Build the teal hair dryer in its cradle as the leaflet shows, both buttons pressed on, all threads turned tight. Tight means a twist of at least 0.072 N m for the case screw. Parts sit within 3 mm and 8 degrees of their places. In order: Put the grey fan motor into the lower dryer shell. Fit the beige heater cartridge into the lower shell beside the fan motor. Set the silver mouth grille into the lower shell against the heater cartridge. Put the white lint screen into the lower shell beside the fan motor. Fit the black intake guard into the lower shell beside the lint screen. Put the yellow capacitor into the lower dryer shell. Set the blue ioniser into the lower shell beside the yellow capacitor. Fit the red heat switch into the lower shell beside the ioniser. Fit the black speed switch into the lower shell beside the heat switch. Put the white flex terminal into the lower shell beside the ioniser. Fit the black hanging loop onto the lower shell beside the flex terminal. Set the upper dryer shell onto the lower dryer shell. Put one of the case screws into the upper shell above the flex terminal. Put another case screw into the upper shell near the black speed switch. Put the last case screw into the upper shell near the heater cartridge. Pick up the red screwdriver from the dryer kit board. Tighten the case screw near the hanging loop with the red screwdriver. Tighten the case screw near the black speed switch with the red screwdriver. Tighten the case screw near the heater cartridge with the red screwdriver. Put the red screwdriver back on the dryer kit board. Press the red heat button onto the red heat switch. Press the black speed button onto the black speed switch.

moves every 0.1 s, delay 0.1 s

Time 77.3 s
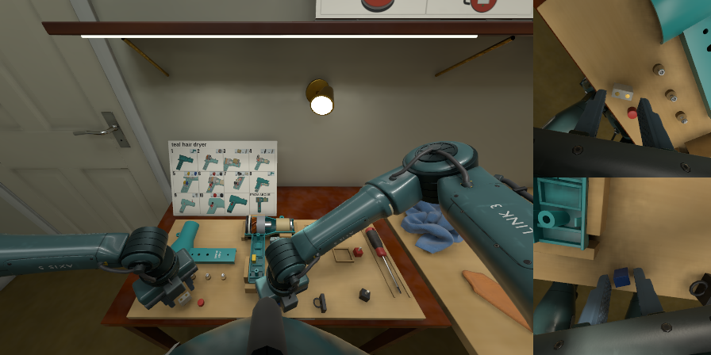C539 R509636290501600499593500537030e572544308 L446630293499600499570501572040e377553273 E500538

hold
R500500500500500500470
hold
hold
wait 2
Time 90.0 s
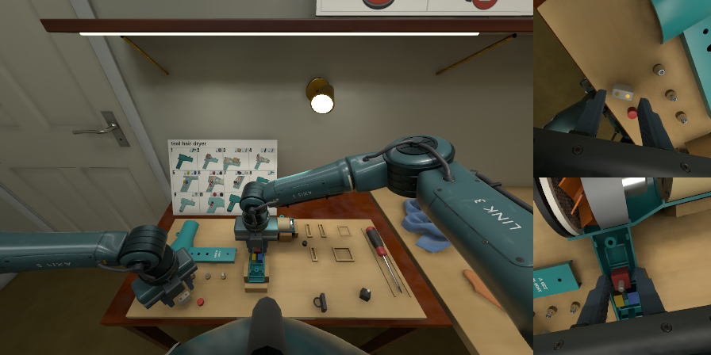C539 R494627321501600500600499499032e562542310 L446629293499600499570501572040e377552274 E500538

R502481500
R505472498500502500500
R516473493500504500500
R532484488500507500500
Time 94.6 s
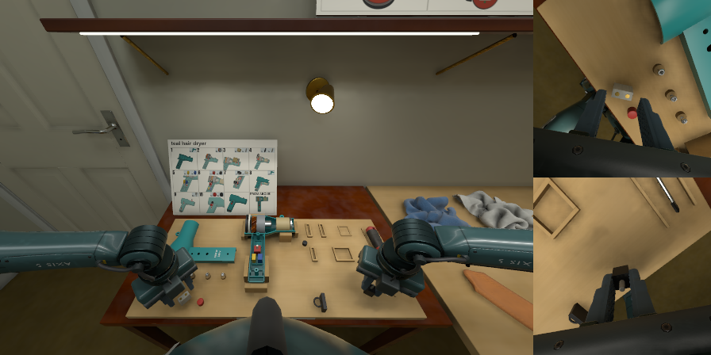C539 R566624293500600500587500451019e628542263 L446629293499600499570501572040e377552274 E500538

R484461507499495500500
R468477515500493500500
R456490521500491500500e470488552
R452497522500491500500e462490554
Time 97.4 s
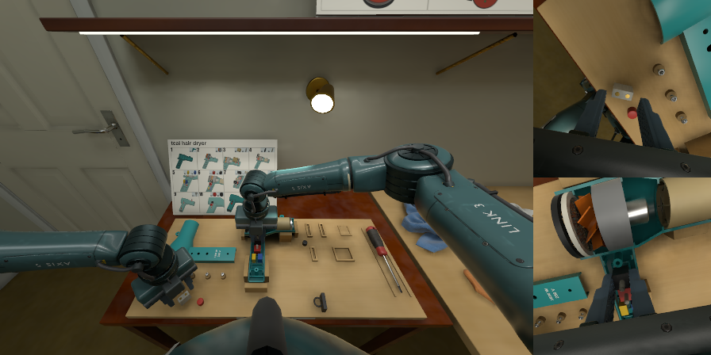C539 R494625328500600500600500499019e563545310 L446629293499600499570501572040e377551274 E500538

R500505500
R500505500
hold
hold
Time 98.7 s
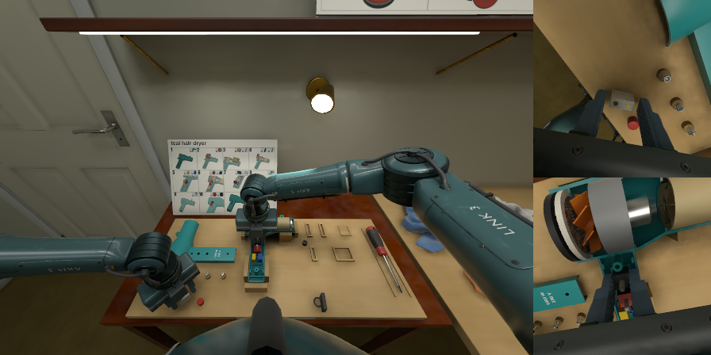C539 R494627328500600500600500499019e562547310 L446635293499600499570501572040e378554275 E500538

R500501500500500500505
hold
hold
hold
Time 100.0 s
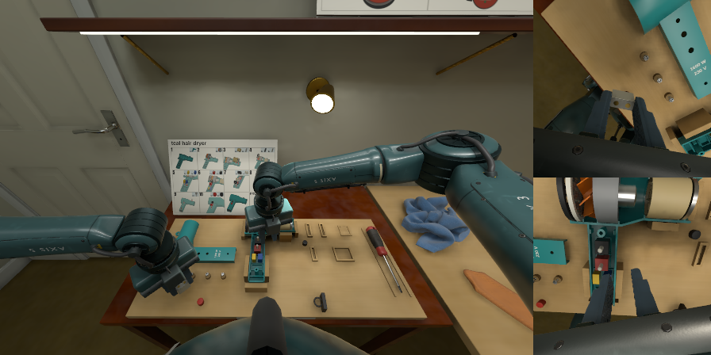C539 R504614320500600500594500533024e573539308 L450617294499600500577501563028e378548276 E500538

R542501467499466499500 L546495517500522500500e541499545
R542501467499466500500 L548498518500522500500e546500542
R542501467499466500500 L548498518500522500500
R541501466500466499500e537494478 L548498518500522500500
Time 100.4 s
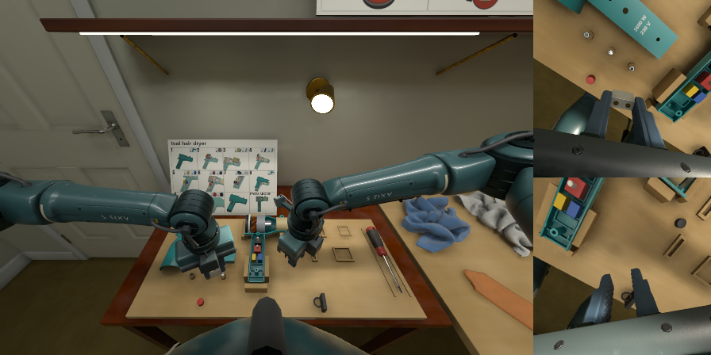C539 R524614303500600500560500580024e596536299 L473615303498600499595502530027e400547298 E500538

R540504467500466499500e537496475 L546500517500521499500
R540508469499466499500e537501472 L543501515500520499500
R531518475499472499500e526507479 L532504512501515499500
R516529487500482500500e510513492 L518508507501509500500
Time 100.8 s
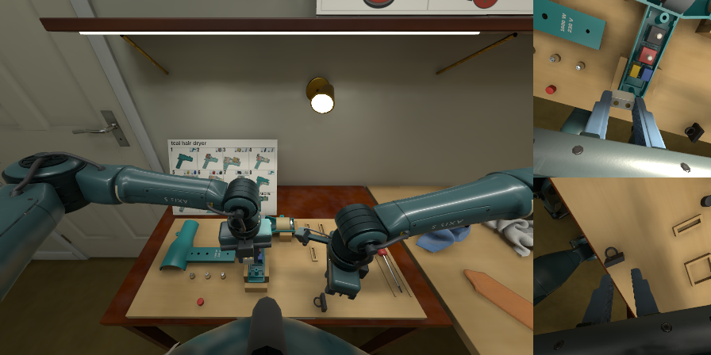C539 R539617291500600500520500598024e608536290 L490615308499600499600501504027e414547306 E500538

R505531496499491500500 L506512503500504500500
R501522500 L501512501
R500512500 L500509500
hold
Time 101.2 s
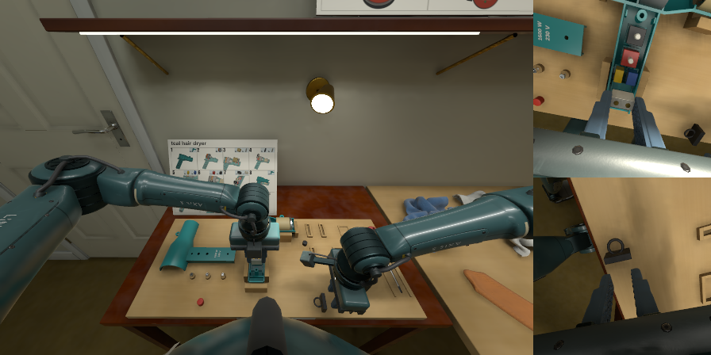C539 R542628289500600499507501600024e610541288 L493620310499600500600501498027e420549307 E500538

hold
R500500500 L499500500
hold
R500500500500500500524 L500502500
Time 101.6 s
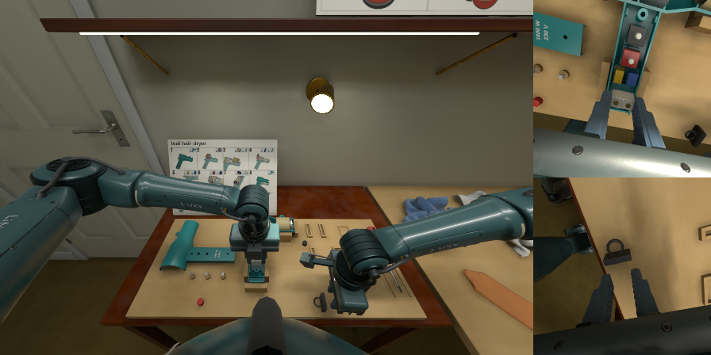C539 R541628289500600499508501600024e610542289 L493620310499600500600501498027e420550307 E500538

L500506500
L499510501
L499512501500500499500
L500512500
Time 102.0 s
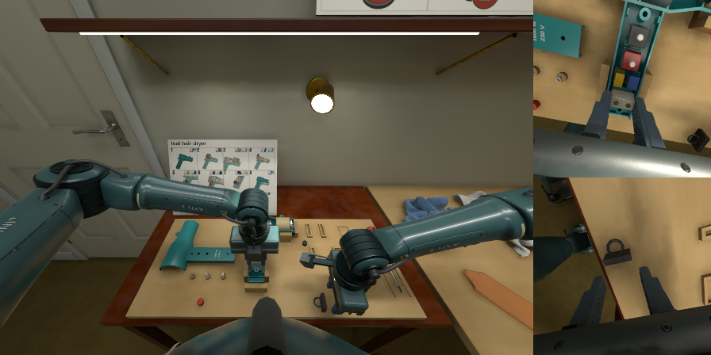C539 R541628289500600499508501600047e610542289 L493623310499600500600501498027e420551307 E500538

L500509500
L500506500
L500505500
L500504500
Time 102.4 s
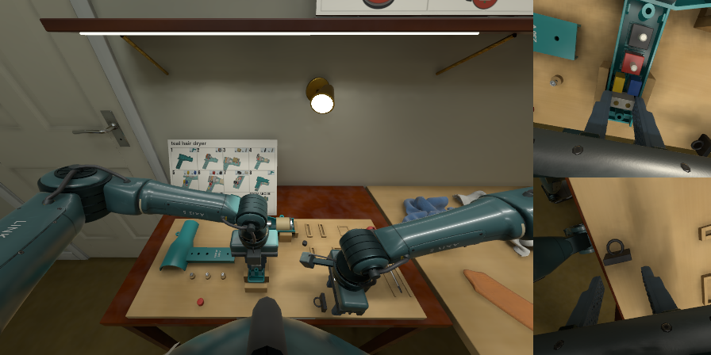C539 R541628289500600499508501600048e610542289 L493627310500600500600500498027e420554307 E500538

L500502500
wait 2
L500502500500500500510
L500502500500500500505
hold
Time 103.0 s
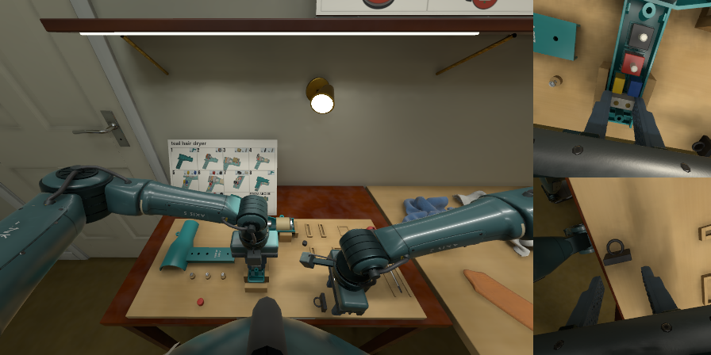C539 R541628289500600499508501600048e610542289 L493628310499600500600501498029e420554307 E500538

hold
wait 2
L500496500
L500490500
R498500500 L495481501500494500500
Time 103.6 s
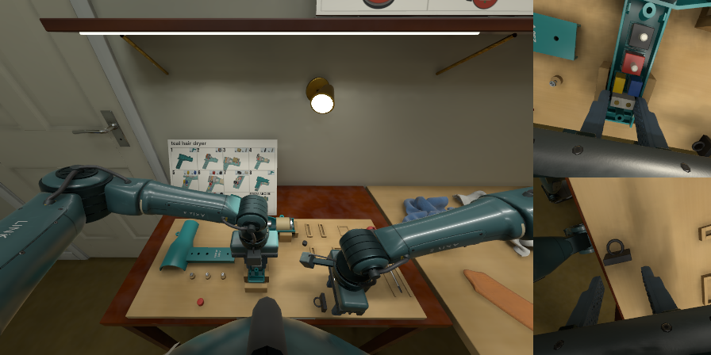C539 R541628289500600499507501600048e610542289 L493627310499600500600501498032e420554307 E500538

R493500500 L487474503500483500500
R489500500 L475476506500473500500
R488500500 L462487509499466500500
R491500500 L455496512499463500500
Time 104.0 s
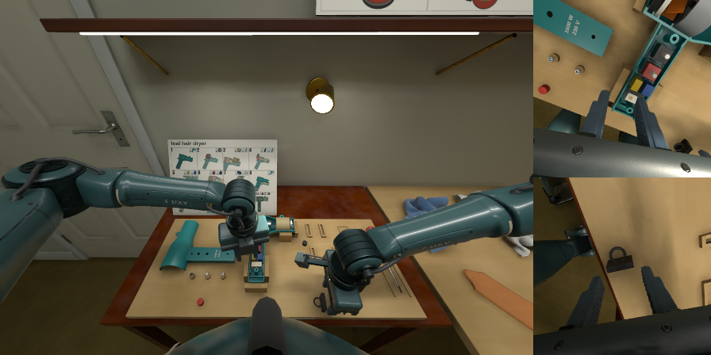C539 R538628289500600499507501600048e606543292 L482617312500600500594501535032e409549303 E500538

L453500512500462500500
L453500511500462501500
R500500500 L453500511500462501500
L453501512500462500500
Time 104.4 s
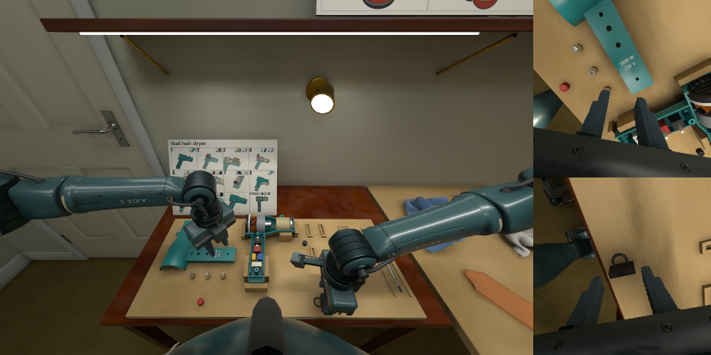C539 R537628289500600499508501600048e605543293 L464617317499600499564501577032e396548295 E500538

L453502512500462500500e472496473
L459509510500465501500
L471518508500470501500
L483522505500480500500
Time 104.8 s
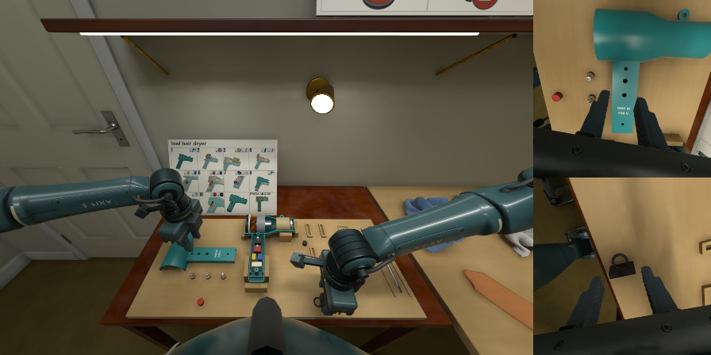C539 R537628289500600499508501600048e605543293 L445620322499600499515501599032e384548284 E500538

L493518502500491500500
L499511500
L501505500
hold
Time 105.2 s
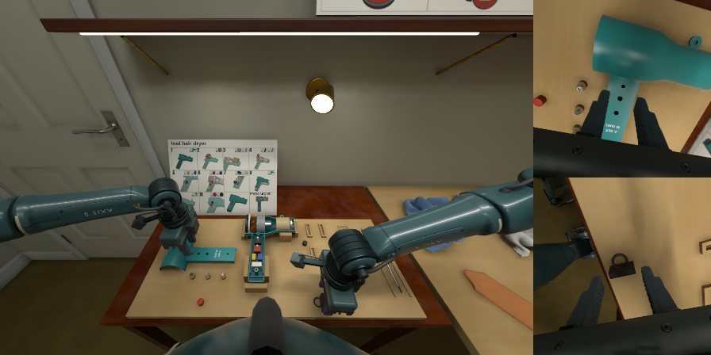C539 R537628289500600499508501600048e605543293 L442627323499600499501501600032e383551282 E500538

hold
R500508500501499500500 L500500500500501500524
R501515499
R500515499
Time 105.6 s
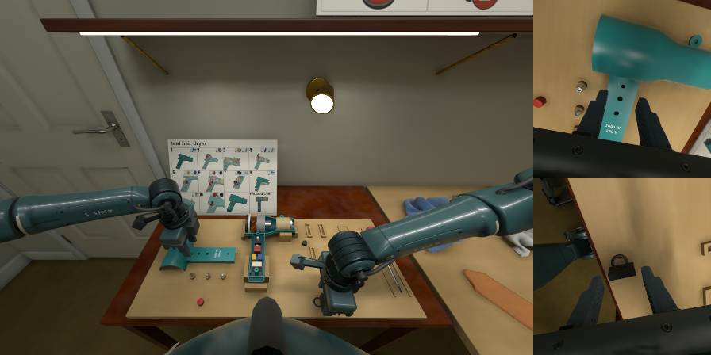C539 R537632289500600500507500600048e605545293 L442627323499600499502501600045e383551282 E500538

R500511500
hold
hold
R500500500
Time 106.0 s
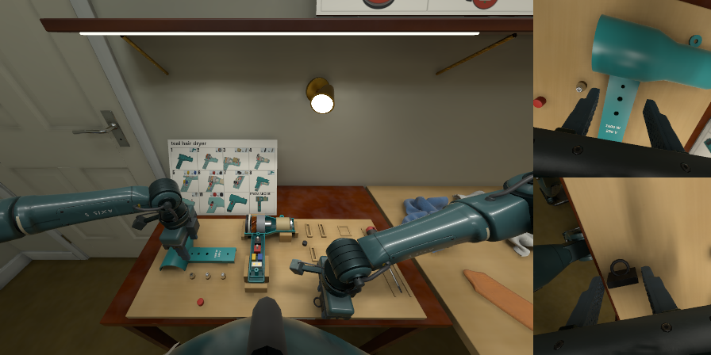C539 R537635289500600500507500600048e604547293 L442627323499600499502501600056e383551282 E500538

hold
R500500500500500500460
R500500500500500500460
R500500500500500500460
R500500500500500500464
R500499500
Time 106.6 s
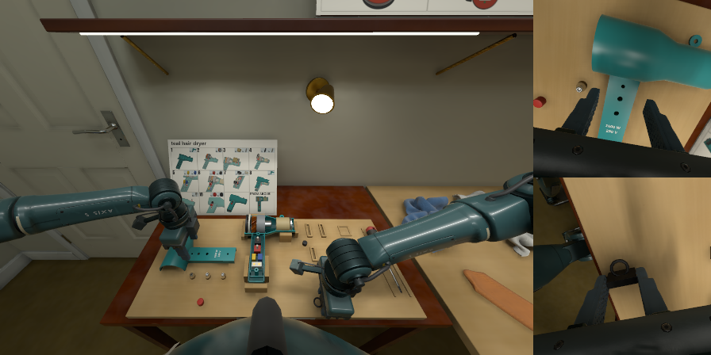C539 R537635289500600500507500600035e604547293 L442627323499600499502501600056e383551282 E500538

R500494500
R500487500
R500476500e503482499
R499467500499498500500
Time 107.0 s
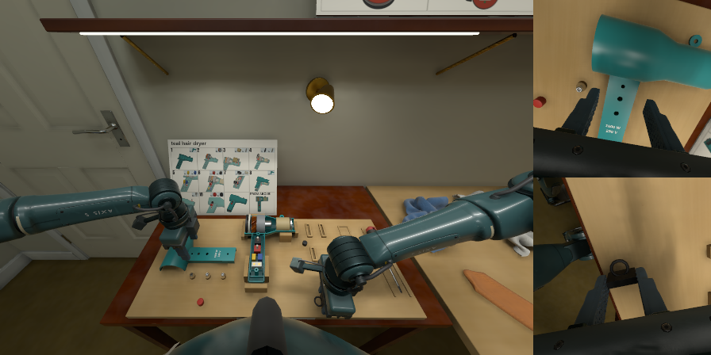C539 R537632289500600500507500600035e605546293 L442627323499600499502501600056e383551282 E500538

R493464502499488500500
R485468504500477499500
R475479507500469499500
R467489509500465500500
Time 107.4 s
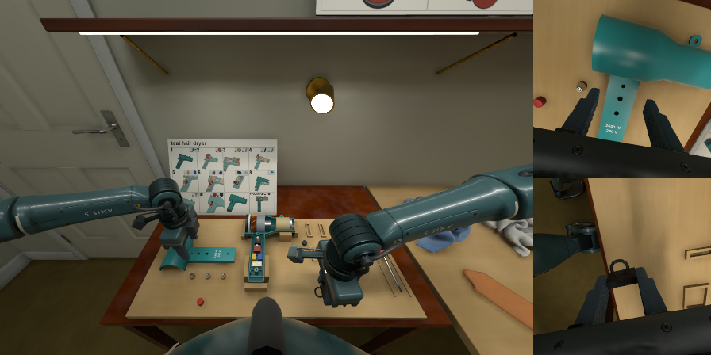C539 R532616290501600500482500598035e600534296 L442626323499600499502501600056e383551282 E500538

R464496510500464500500e463494521
R463498510500463500500e462495519
R463499510500463501500e463498515 L500500500
R463499510500463501500
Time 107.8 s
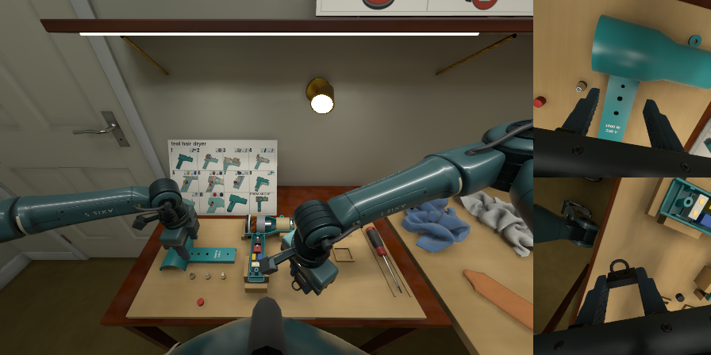C539 R518614294501600500438501579035e588533303 L442627323499600499502501600056e383551282 E500538

R463499510500463500500
R464499510500464500500
R466501509500466500500
R471503508500470500500
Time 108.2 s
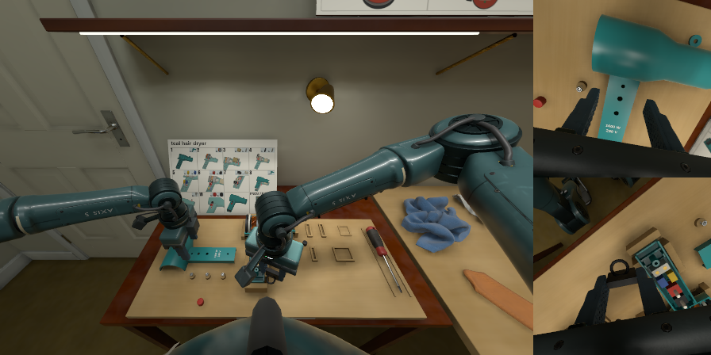C539 R502614299501600500406501534035e572533308 L442626323499600499502501600056e383551282 E500538

R481506505500479501500
R491509503500489501500
R498511501
R500511500500499500500
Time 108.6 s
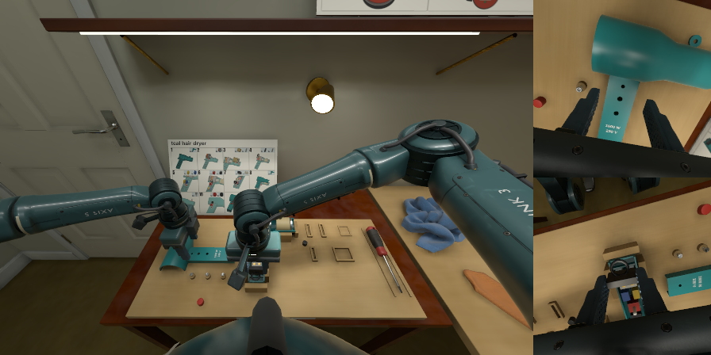C539 R493617301501600500400501501035e563537309 L442626323499600499502501600056e383551282 E500538

R500507500
hold
hold
R501505500
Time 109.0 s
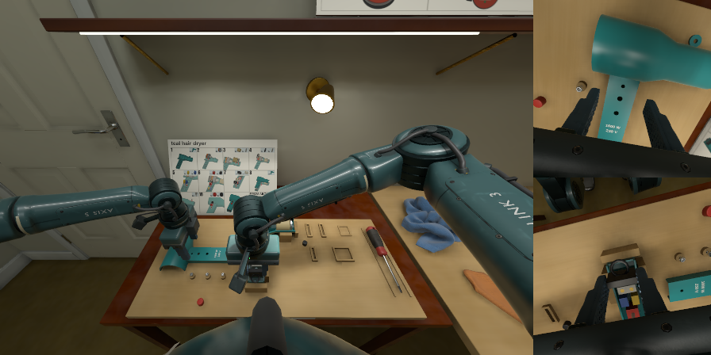C539 R493620301501600500400501501035e563538309 L442626323499600499502501600056e383551282 E500538

R501510500
R500512500
R500510500
R500508500
